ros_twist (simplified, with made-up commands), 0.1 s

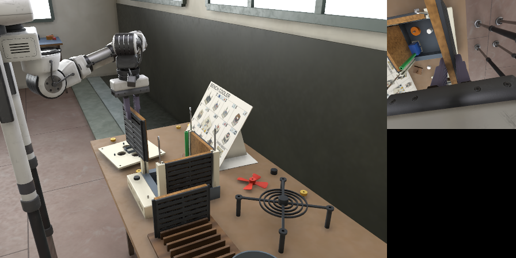R 473 -244 338, 1 0 -100, -100 -7 -1, 17. Base. Camera 231 -1260 725, 38 84 -40, 91 -42 -2

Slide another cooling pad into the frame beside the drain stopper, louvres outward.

twist: {linear: {x: 0.128, y: 0.036, z: 0.006}, angular: {x: 0.02, y: -0.01, z: -0.17}}
gripper: {position: 0.008}
cmd_vel: {linear: {x: 0.000, y: 0.000}, angular: {z: 0.00}}
